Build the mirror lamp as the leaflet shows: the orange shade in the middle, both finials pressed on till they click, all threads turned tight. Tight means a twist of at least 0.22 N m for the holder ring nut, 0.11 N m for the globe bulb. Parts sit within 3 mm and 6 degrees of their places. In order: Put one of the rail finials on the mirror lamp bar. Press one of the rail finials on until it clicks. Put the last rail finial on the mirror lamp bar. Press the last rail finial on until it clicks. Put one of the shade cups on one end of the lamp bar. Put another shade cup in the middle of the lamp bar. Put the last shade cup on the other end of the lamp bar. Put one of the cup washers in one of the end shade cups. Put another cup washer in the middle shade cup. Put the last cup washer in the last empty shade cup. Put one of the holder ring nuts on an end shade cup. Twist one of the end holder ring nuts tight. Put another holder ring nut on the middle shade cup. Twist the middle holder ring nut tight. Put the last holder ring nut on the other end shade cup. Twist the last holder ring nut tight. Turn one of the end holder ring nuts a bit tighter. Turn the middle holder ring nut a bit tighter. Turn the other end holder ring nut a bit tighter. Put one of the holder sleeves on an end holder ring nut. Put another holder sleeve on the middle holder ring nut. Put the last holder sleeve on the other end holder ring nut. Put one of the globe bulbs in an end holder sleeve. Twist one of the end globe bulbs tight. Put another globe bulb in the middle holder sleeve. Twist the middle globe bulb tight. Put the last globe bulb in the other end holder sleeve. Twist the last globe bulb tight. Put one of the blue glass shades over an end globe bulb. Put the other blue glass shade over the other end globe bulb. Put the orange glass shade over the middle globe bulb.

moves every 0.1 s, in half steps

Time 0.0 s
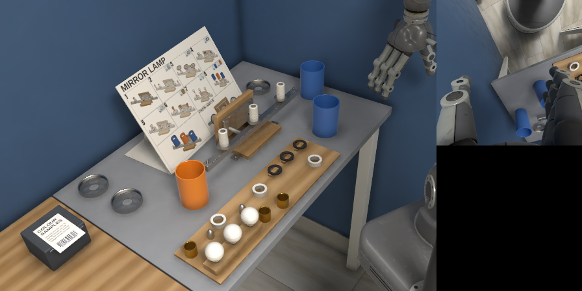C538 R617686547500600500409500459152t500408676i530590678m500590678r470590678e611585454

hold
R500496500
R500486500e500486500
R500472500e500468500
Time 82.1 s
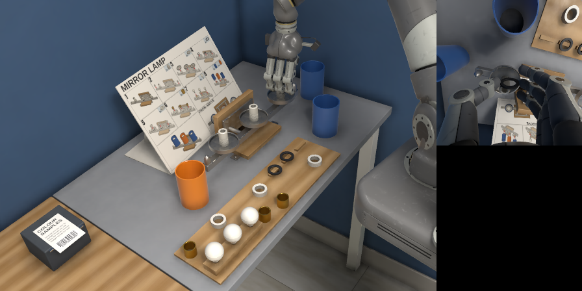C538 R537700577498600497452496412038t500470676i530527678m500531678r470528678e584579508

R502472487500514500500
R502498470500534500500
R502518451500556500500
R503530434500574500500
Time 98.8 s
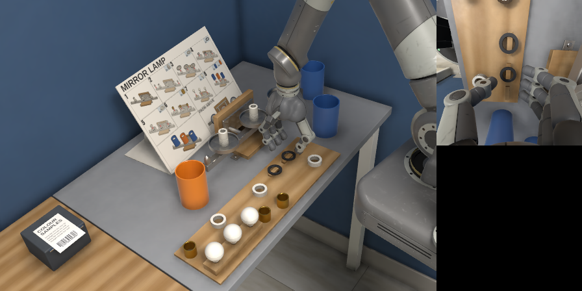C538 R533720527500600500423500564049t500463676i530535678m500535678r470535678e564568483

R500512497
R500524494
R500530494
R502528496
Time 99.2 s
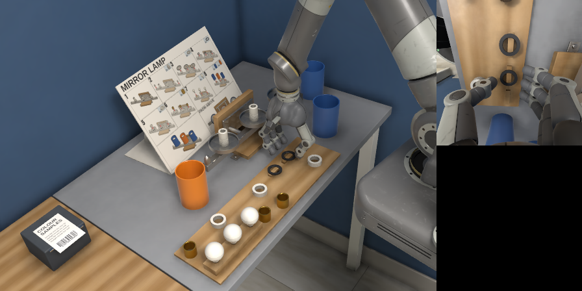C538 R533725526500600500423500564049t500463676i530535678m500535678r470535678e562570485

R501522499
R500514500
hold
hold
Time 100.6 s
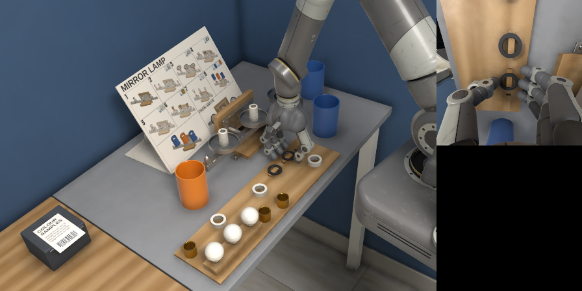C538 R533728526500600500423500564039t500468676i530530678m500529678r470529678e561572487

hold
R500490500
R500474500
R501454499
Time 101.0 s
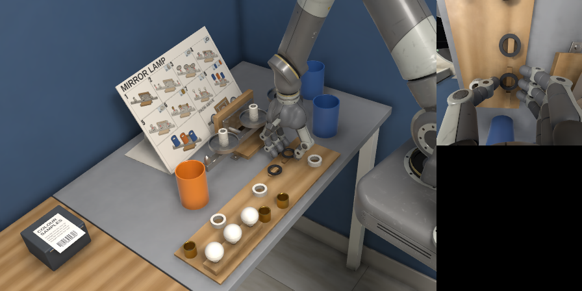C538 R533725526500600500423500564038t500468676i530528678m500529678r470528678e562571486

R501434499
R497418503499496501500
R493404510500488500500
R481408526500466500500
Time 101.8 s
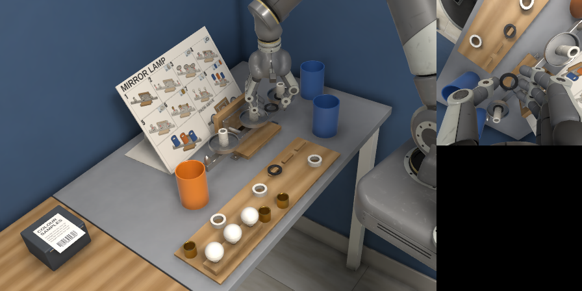C538 R521693542500600500400500496038t500468676i530528678m500529678r470528678e573563481

R446474562500406500500
R451486553500414500500
R461498537501432501500
R474510522501454501500
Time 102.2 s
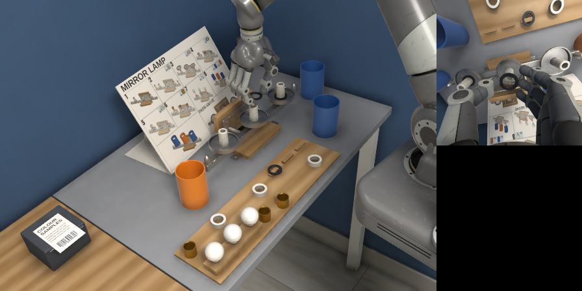C538 R511690552500600499420500441038t500468676i530528678m500529678r470528678e570570491

R487526510501476501500
R496534504
R499524501500498500500
R499514499
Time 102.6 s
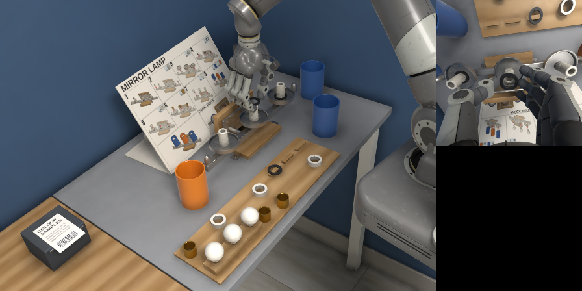C538 R510696553500600499424500435038t500468676i530528678m500529678r470528678e569573494

hold
R501500499
hold
hold
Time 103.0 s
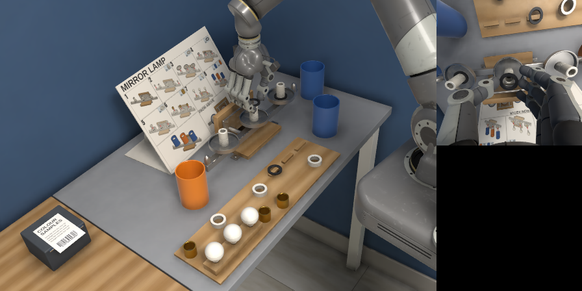C538 R510697553500600499424500435038t500468676i530528678m500529678r470528678e569574495

hold
R500510500
R500518500
R500524500
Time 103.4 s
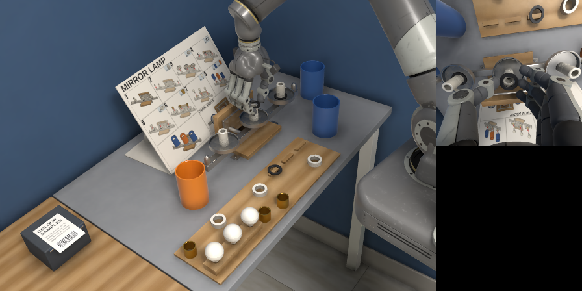C538 R510699553500600499424500435038t500468676i530528678m500529678r470528678e568574495

R500526500
R500530500501500501500
R500528500
R500522500
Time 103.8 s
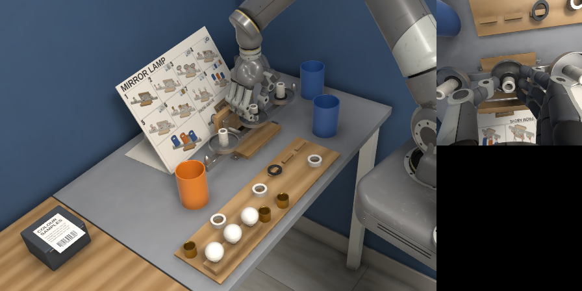C538 R510705553500600500424500435038t500468676i530528678m500529678r470528678e567577497

R500514500
hold
hold
hold
hold
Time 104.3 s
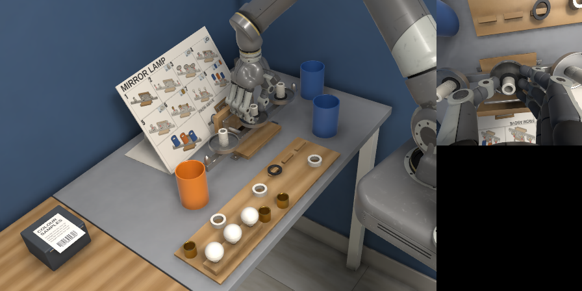C538 R510707553499600500424500435038t500468676i530528678m500529678r470528678e566577498

Rm500498500
R501496501t500501500m500499500
R501492501t500499500i500501500m500501500r500501500
R500484500t500497500i500503500m500502500r500503500
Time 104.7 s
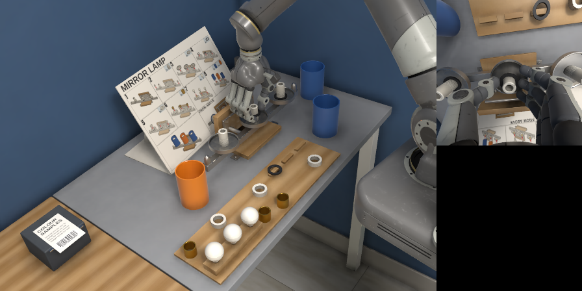C538 R510706553499600500424500435039t500468676i530529678m500530678r470528678e567577498

R499460499t500496500i500504500m500503500r500504500
R502438496500502500500t500496500i500505500m500505500r500506500
R505442485500514500500i500504500
R509466469500530500500
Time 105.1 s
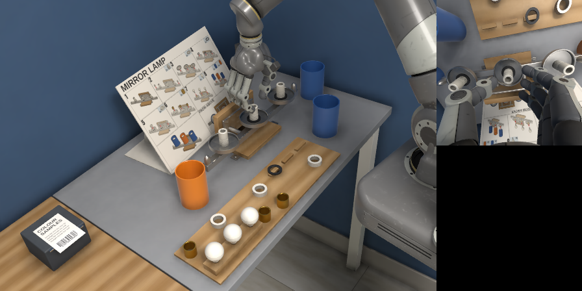C538 R511694551499600500419499441048t500463676i530534678m500535678r470534678e569572493

R515504444499554499500
R521534424499574499500r500501500
R523546414500582500500
R526546414500584500500
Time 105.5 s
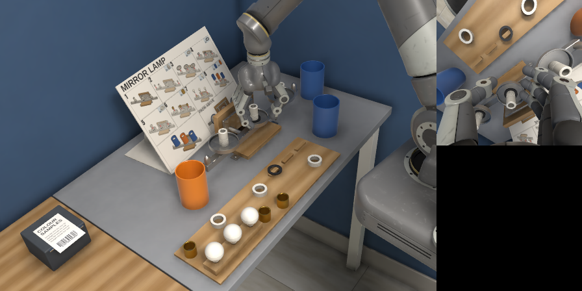C538 R515700536499600501401499486049t500463676i530535678m500535678r470535678e568566483

R526546414500586500500
R524546416500584500500
R523544420499576499500
R518540432499566499500
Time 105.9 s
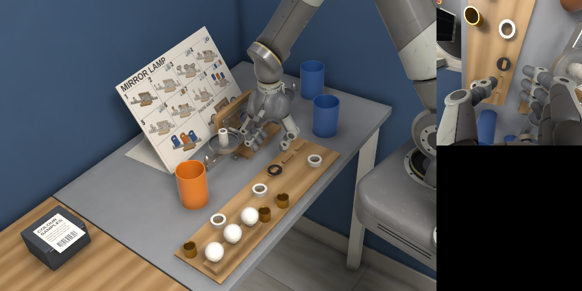C538 R520710518500600501412500547049t500463676i530535678m500535678r470535678e564564474

R512542458500542500500
R506542483500518500500
R502532496
R500520500
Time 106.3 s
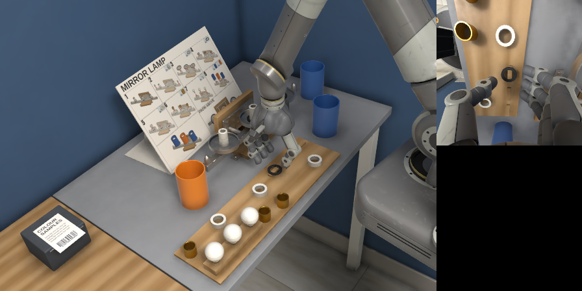C538 R522719512500600501423500564049t500463676i530535678m500535678r470535678e559566474

R500510500
hold
hold
hold
R501512499
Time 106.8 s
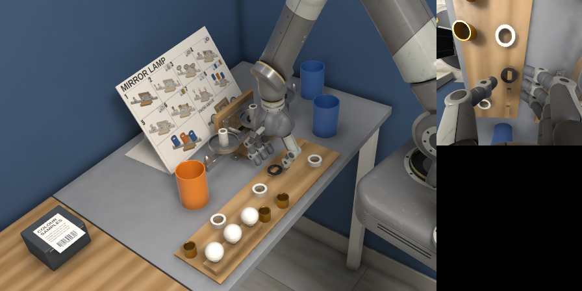C538 R522720512500600501423500564049t500463676i530535678m500535678r470535678e559567475

R501524499
R499530499499500501500
R499528499
R500520500
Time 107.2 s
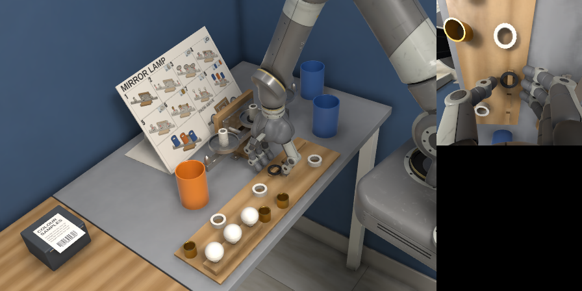C538 R522726512500600500423500564049t500463676i530535678m500535678r470535678e556570479

R501512501
R501506501
hold
hold
Rt500505500i500496500m500495500r500496500
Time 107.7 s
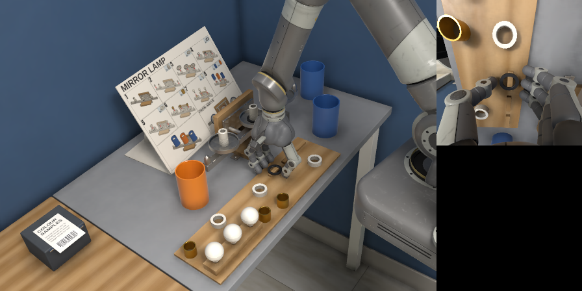C538 R522728512500600500423500564049t500463676i530535678m500535678r470535678e555571480

Ri500495500m500494500
Rt500506500i500495500m500494500r500495500
Rt500505500i500495500m500495500r500496500
Rt500501499i500501500m500499499r500501500
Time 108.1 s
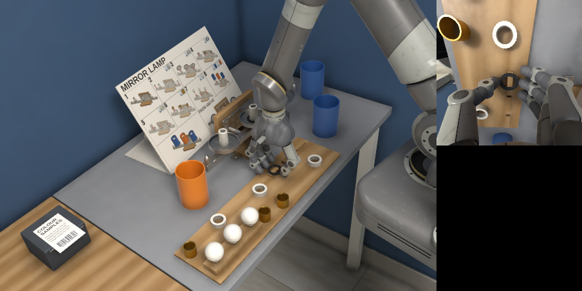C538 R522728512500600500423500564039t500468676i530529678m500530679r470530678e555571480

Rt500502499i500501500m500498499r500501500
Rt500503499i500499500m500496499r500499500
Ri500498500r500499500
R500498500
R500484500e505492487
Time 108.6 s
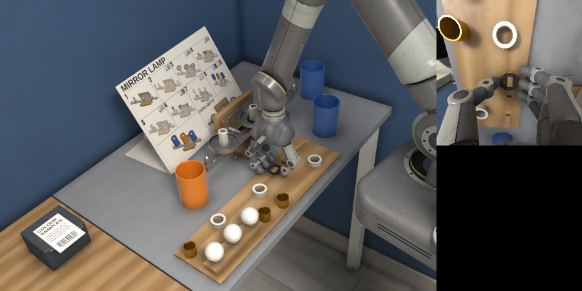C538 R522728512500600500423500564038t500468676i530528678m500530678r470530678e555571480

R500468500e513482479
R501450499e525472474
R497438500e530468468
R480432505
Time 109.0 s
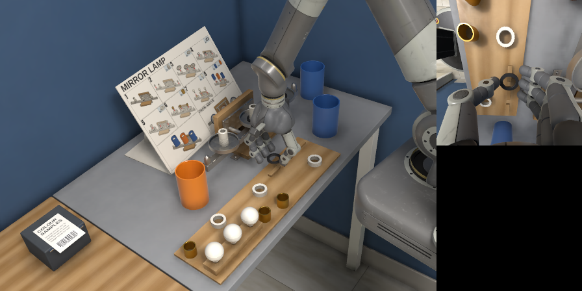C538 R521716512499600500423499564038t500468676i530528678m500530678r470530678e560565474

R459430512
R442432517
R427438520
R423440521
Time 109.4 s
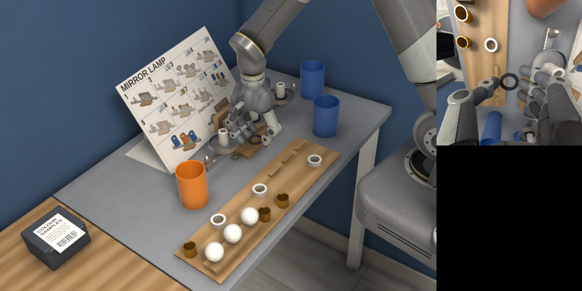C538 R508701516500600500423500564038t500468676i530528678m500530678r470530678e562563469

R423442521
R426448527
R427460531
R441482534500498500500
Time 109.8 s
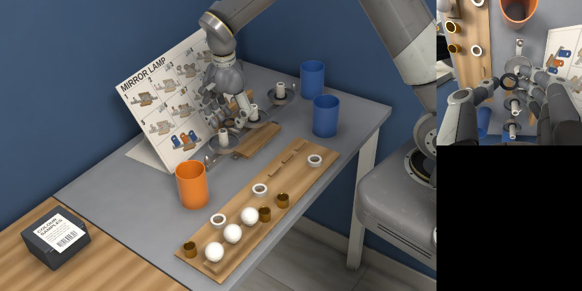C538 R493691521500600500423500564038t500468676i530528678m500530678r470530678e557566470

R460504530
R480522519
R494530506
R500526500
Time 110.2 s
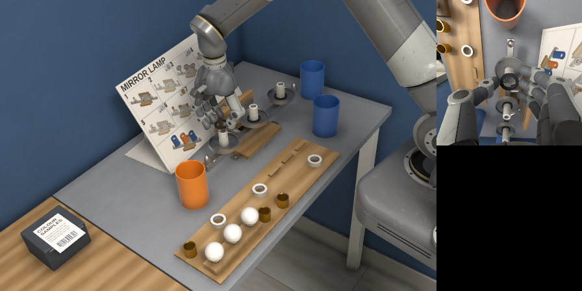C538 R487695525500600500423500563038t500468676i530528678m500530678r470530678e551571474

R501516499
R501508499
R500502500
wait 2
R500508500
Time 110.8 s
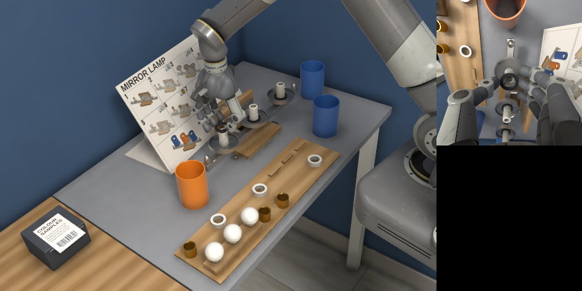C538 R487697525500600500423500563038t500468676i530528678m500530678r470530678e551571474

R499516499
R499524499
R500526500
R501528501
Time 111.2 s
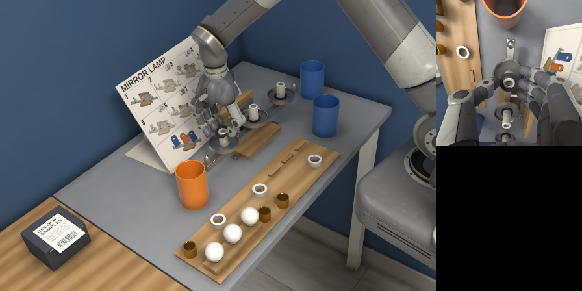C538 R487701525500600500423500563038t500468676i530528678m500530678r470530678e549573475

R500528500
R500524500
R500514500m500499500
R500506500t500502500r500499500
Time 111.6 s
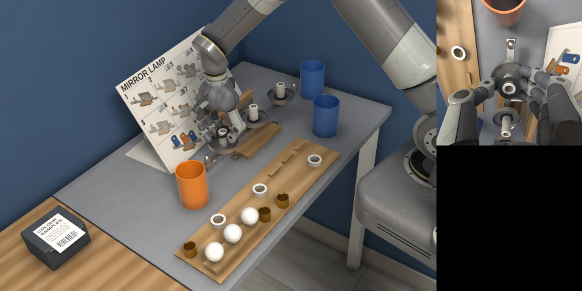C538 R487706525500600500423500563033t500470675i530528678m500527678r470530678e547575477

Rt500500501r500500501
R500500500t500501500i500499500m500499500r500499500
Rt500499500m500501500r500498500
R500498500m500501500
R500494500
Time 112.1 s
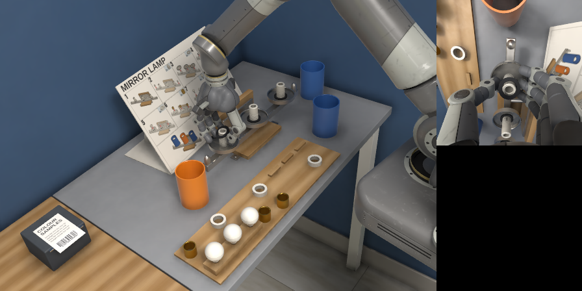C538 R487707525500600500423500563034t500471676i530527678m500527678r470528678e547575477

R500490500
R500488500
R500490500
R501496501t500501500
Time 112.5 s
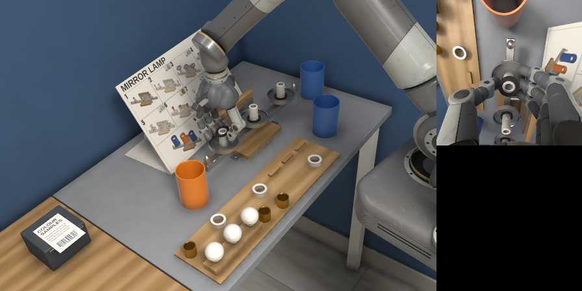C538 R487704525500600500423500563034t500470676i530527678m500528678r470528678e548574476

Rm500499500
R503500503
hold
hold
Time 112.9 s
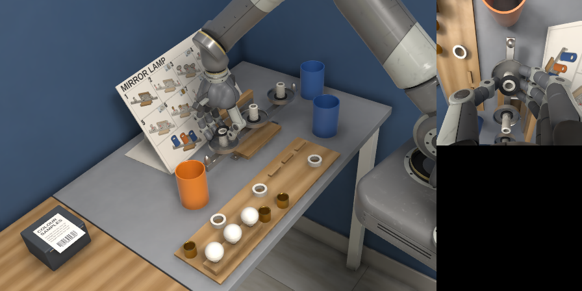C538 R487704526500600500423500563033t500471676i530527678m500527678r470528678e548574477

hold
hold
R500504500
R500506500
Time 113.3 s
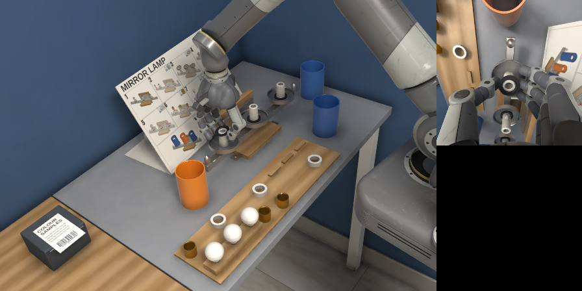C538 R487705526500600500423500563033t500471676i530527678m500527678r470528678e548574477

R500508500
R500508500
R501508499
R500506500
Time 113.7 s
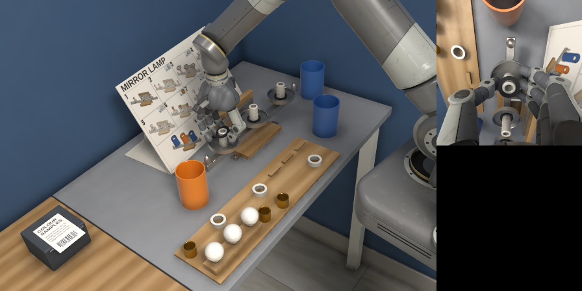C538 R487706525500600500423500563033t500471676i530527678m500527678r470528678e547575477

hold
hold
hold
Rt500494500i500506500m500506500r500505500
hold
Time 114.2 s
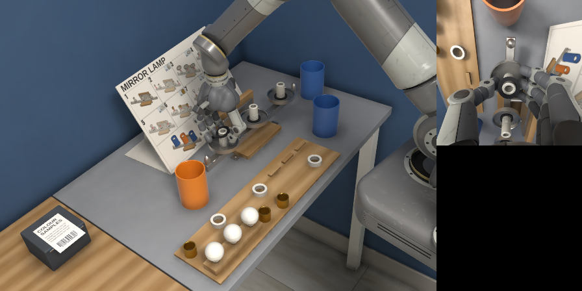C538 R487707526500600500423500563035t500470676i530528678m500528678r470528678e547575477

hold
Rr500502500
R500500500500494500500
R500500500500482500500
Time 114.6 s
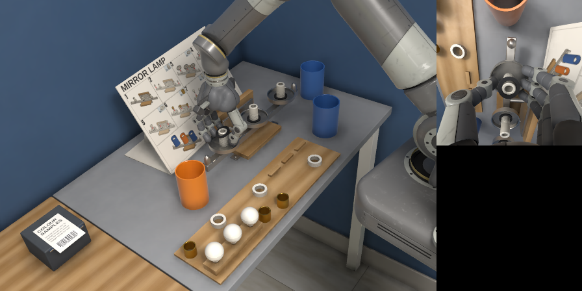C538 R487707525500600500421500562044t500465676i530533678m500533678r470533678e547575477

R501500499500464500500
R501500499500440500500
R501500501500424500500
R500500500500416500500
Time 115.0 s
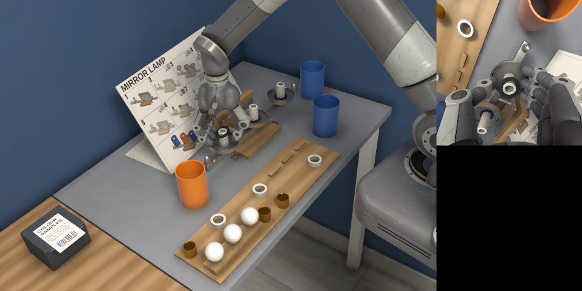C538 R487707525500600500401500515044t500465676i530533678m500533678r470533678e550575481

R499500499500416500500
R500500500500422500500
R500500500500434500500
R500500500500452500500
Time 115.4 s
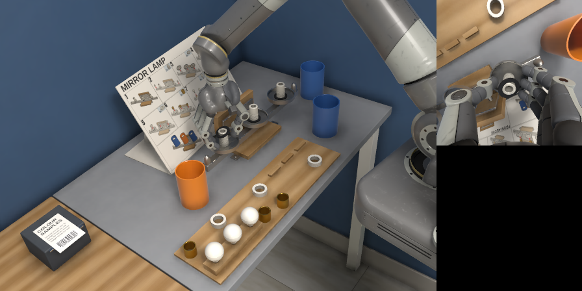C538 R487707525500600500408500461044t500465676i530533678m500533678r470533678e553576485

R500500500500468500500
R499500499500482500500
R500500500500492500500
hold
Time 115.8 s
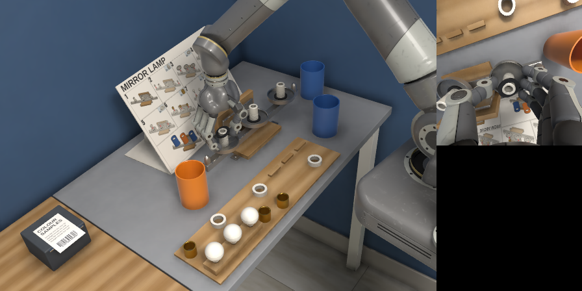C538 R487707525500600500414500449044t500465676i530533678m500533678r470533678e554576486

hold
Rt500504500i500496500m500496500r500496500
Rt500505500i500495500m500495500r500495500
Rm500495500r500495500
Rt500501500i500499500m500499500r500499500
Rt500502500i500499500m500499500r500499500
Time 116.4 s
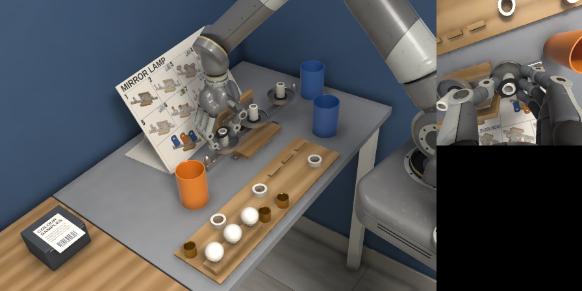C538 R487707525500600500414500450035t500470676i530528678m500528678r470528678e554576486

Rt500501500
Rt500502500m500499500r500499500
R500498500i500499500m500499500r500499500
R500496500
R500496500
R500496500
